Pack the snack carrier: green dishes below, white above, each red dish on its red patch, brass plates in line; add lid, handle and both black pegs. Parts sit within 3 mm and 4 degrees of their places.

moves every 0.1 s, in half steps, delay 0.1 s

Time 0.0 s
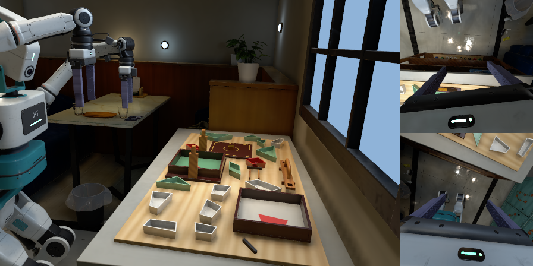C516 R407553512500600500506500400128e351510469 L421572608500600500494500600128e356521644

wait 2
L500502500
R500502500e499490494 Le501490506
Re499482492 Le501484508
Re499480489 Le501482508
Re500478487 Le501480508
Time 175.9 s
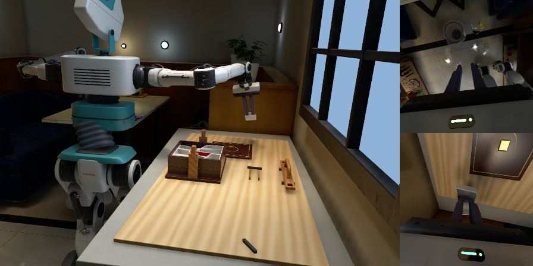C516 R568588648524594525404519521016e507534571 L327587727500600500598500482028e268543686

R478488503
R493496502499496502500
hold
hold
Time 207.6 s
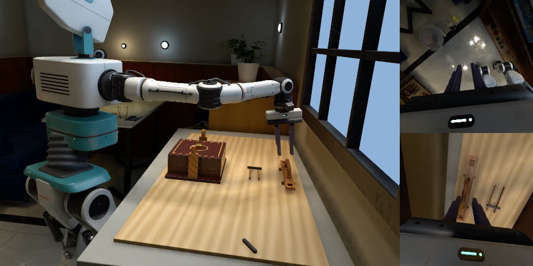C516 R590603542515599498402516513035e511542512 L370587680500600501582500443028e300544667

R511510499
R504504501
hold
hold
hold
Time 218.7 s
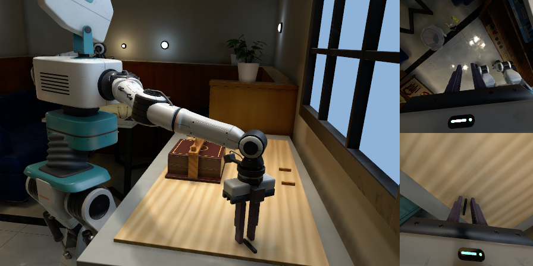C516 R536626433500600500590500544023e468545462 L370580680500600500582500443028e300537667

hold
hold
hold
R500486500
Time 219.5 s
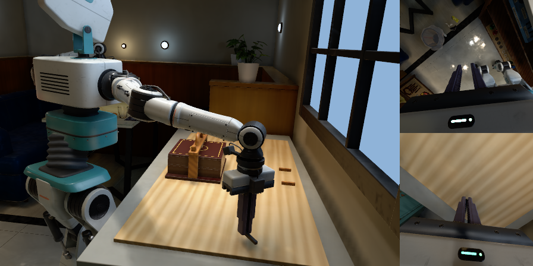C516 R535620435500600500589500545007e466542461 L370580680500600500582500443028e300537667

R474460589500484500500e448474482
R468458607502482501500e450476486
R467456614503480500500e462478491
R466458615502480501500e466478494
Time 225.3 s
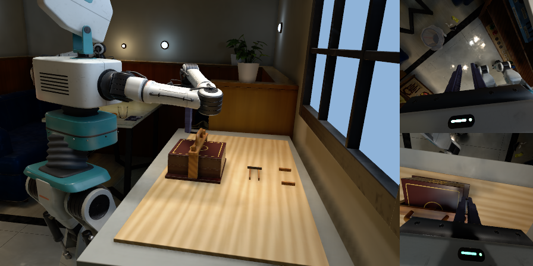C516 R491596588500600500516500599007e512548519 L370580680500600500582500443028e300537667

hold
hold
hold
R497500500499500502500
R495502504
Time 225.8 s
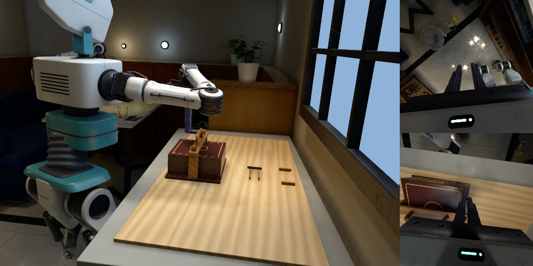C516 R491596588500600500516500599007e512548519 L370580680500600500582500443028e300537667

R496502502
hold
hold
hold
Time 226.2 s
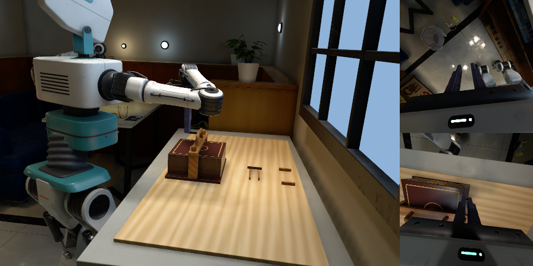C516 R491597589500600499516501599007e512549520 L370580680500600500582500443028e300537667

hold
R500498500
R500498500501500496500
R503498500501500493500
hold
R504500498
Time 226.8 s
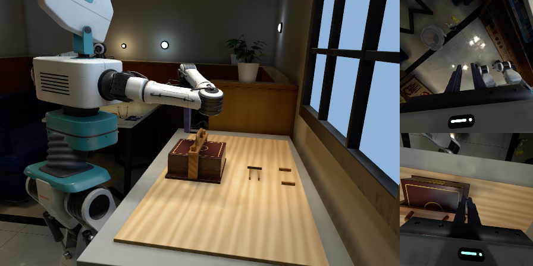C516 R491596589503600500516500599007e512549520 L370580680500600500582500443028e300537667

R506500499
R506500499
R506500499
R504500498
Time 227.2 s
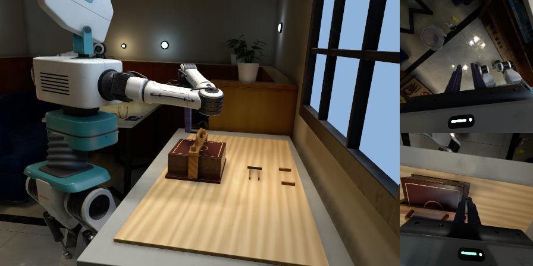C516 R492596588503600500516500599007e512549520 L370580680500600500582500443028e300537667

hold
hold
hold
R503500500
R506500499
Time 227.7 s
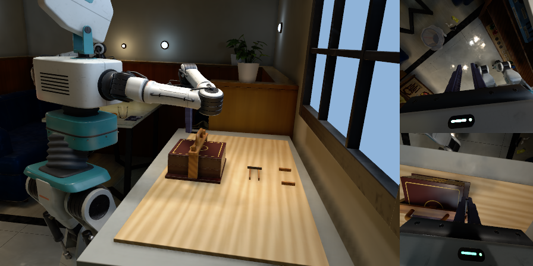C516 R492596588503600500516500599007e512548519 L370580680500600500582500443028e300537667

R508500499
R508500499
R511500499
R511500499
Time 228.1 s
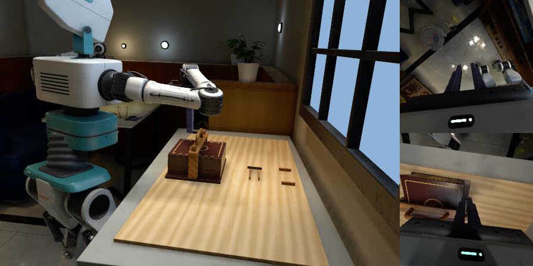C516 R494596588503600500516500599007e512548518 L370580680500600500582500443028e300537667

R511500499
R511500499
R511500499
R510500497
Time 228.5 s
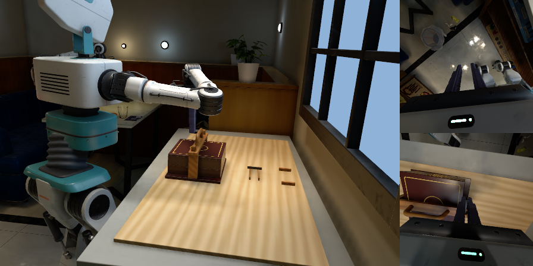C516 R497596588503600500516500599007e512548517 L370580680500600500582500443028e300537667

R510500497
R511500499
R511500499
R511500499
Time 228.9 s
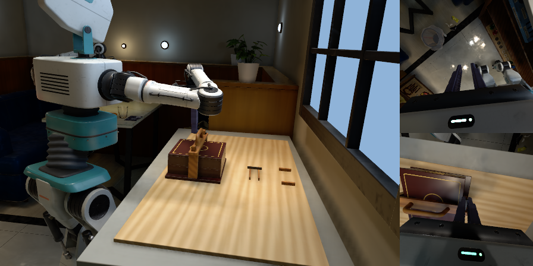C516 R499596587503600500516500599007e511548516 L370580680500600500582500443028e300537667

R511500499
R511500499
R510500497
R508500499
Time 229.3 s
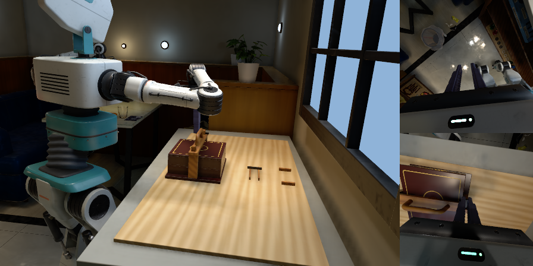C516 R502596587503600500516500599007e511547515 L370580680500600500582500443028e300537667

R506500499500500500515
R504500498
hold
hold
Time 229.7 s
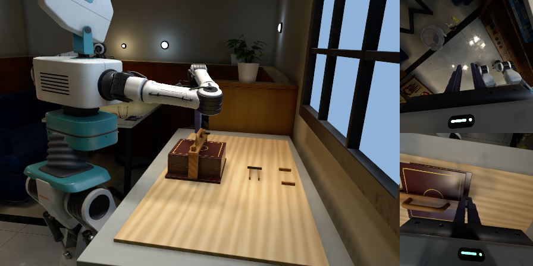C516 R503596586503600500516500599014e511547515 L370580680500600500582500443028e300537667

hold
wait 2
R502484501
R503468500
R505462496500494500500
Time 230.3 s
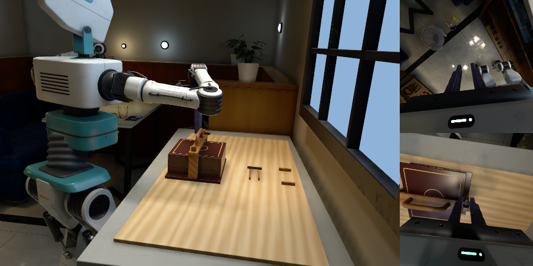C516 R503595586503600500516500599022e511547515 L370580680500600500582500443028e300537667

R509464495500484500500
R523476490499468502500
R536490483499452502504
R547498476499436502500
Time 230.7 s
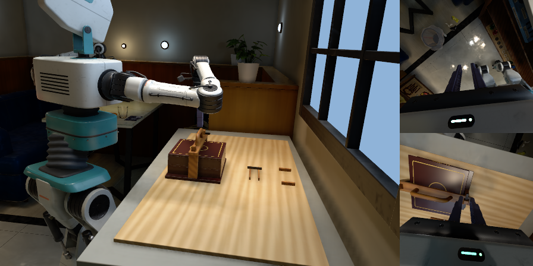C516 R506588585502600500503500600022e511546515 L370580680500600500582500443028e300537667

R555502472497426500500
R558508471498424499500
R556514473500422500500
R556522473500422500500
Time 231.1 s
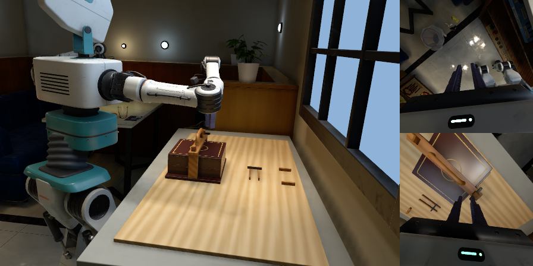C516 R517588579502600500453501588026e510544509 L370580680500600500582500443028e300537667

R558528471498422499500
R556530470498420499500
R556528473500420500500
R556528473500422500500
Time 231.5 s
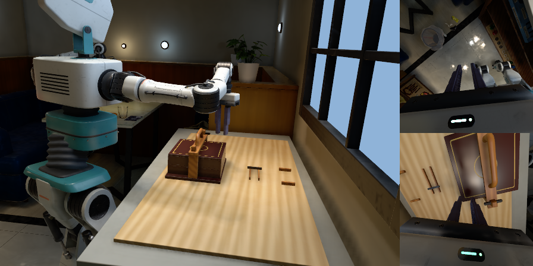C516 R529594573501600500411501546026e508543503 L370580680500600500582500443028e300537667

R558530471498422499500
R556530470498420499500
R555530472499420502500
R556530473500422500500
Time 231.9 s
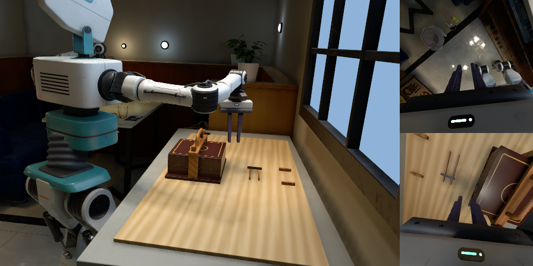C516 R542600567501600500401501488026e507543501 L370580680500600500582500443028e300537667

R556532473500422500500
R558530471500422500500
R556530473500422500500
R554530473501424498500
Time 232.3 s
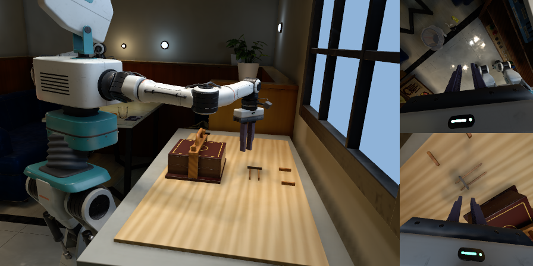C516 R555607560499600500424500435026e507545502 L370580680500600500582500443028e300537667

R551530474500428497500
R544526479498440499500
R532522485498452499500e508500516
R520522490500468500500e503500510
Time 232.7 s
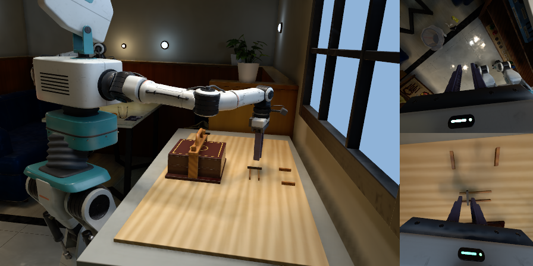C516 R566614555499600500467500406026e509547506 L370580680500600500582500443028e300537667

R513522493501484498500
R505516496500492500500
hold
hold
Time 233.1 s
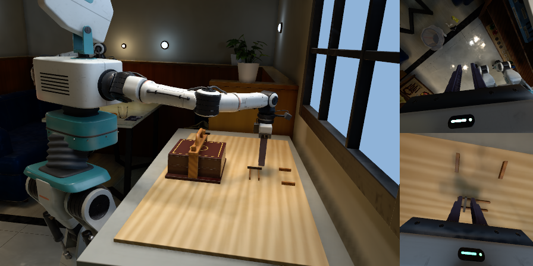C516 R569618553499600500483500401026e509548508 L370580680500600500582500443028e300537667

hold
hold
R500512503500502497500
R500524503
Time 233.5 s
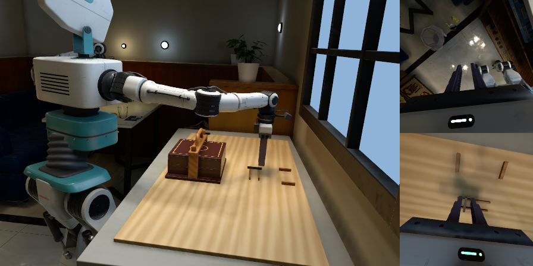C516 R569618553500600500483500401026e509548508 L370580680500600500582500443028e300537667

R499526502
R500520500500500500474
R500512500
hold
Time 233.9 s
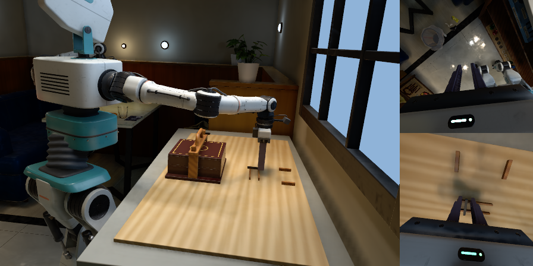C516 R569623554500600500483500402026e509549508 L370580680500600500582500443028e300537667

R500502500
hold
R500500500
hold
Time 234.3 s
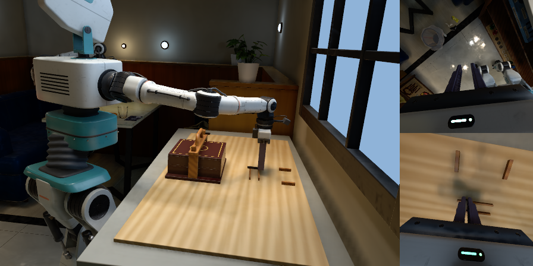C516 R569624554500600500483500402007e509549508 L370580680500600500582500443028e300537667

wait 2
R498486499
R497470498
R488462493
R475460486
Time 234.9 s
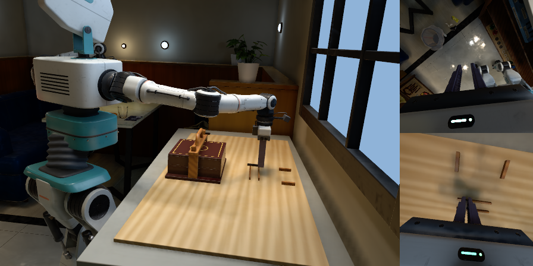C516 R568619553501600500483500402007e509548507 L370580680500600500582500443028e300537667

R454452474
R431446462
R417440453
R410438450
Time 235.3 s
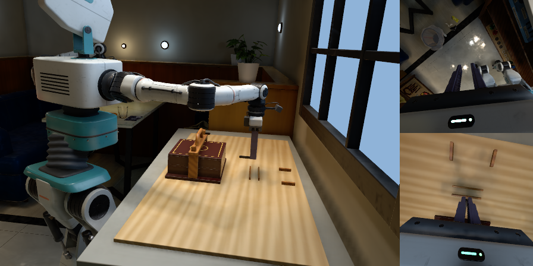C516 R556608547502600500483500402007e504541495 L370580680500600500582500443028e300537667

R405442446
R402448447e430454428
R400454446e423462433
R403460445499498504500e420466440
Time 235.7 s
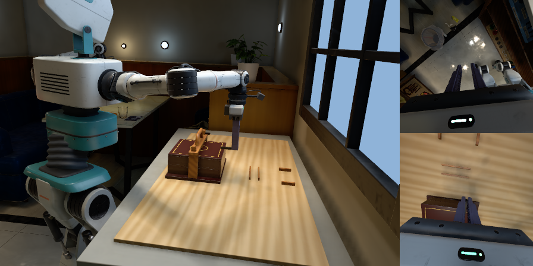C516 R536596535502600500483500402007e490529478 L370580680500600500582500443028e300537667

R417470453e427476451
R434482464
R457506477500500503500
R479526488
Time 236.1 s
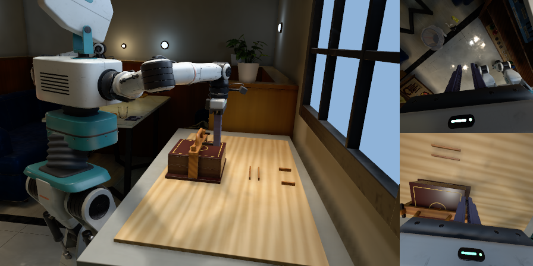C516 R519591526501600500483500401007e474523467 L370580680500600500582500443028e300537667

R492530497
R498524499
R500514500
hold
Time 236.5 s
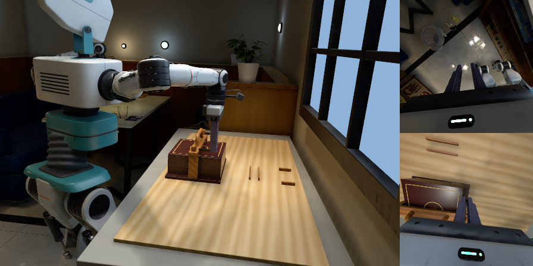C516 R517596525500600500484500401007e471523466 L370580680500600500582500443028e300537667

R500500500
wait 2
R497500500
R494500501
R492500501
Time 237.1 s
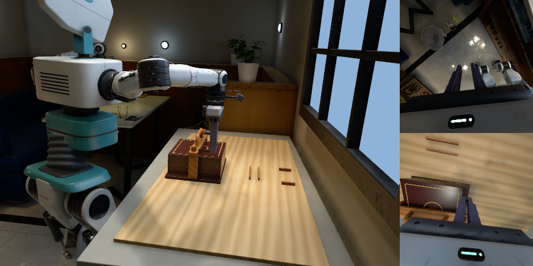C516 R517597525500600500484500401007e471522466 L370580680500600500582500443028e300537667

R490500503
R490500503
R489500501
R489500501
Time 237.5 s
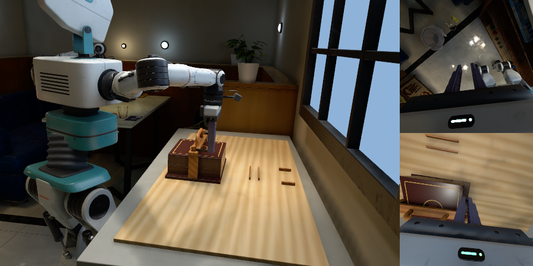C516 R515597526500600500484500401007e470522466 L370580680500600500582500443028e300537667

R488500503
R488500503
R489500501
R489500501
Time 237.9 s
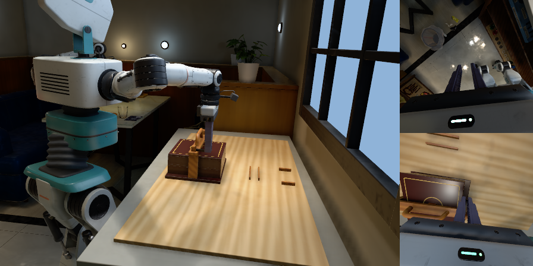C516 R512597526500600500484500401007e469522465 L370580680500600500582500443028e300537667

R489500501
R489500501
R490498503
R490498503
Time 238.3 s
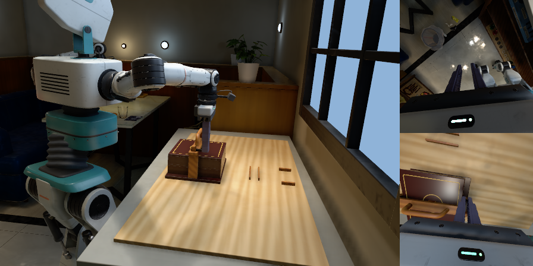C516 R510597526500600500484500401007e468521465 L370580680500600500582500443028e300537667

R488500503
R488502503
R489500501
R490500500
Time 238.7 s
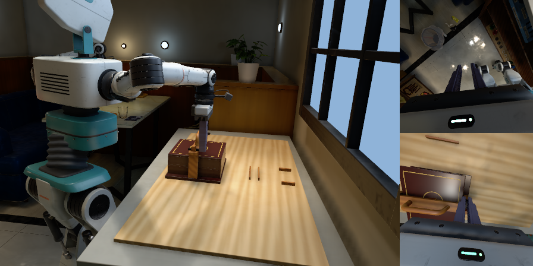C516 R507597527500600500484500401007e467521464 L370580680500600500582500443028e300537667

R492500501
R493500502500500500515
R494500501
hold
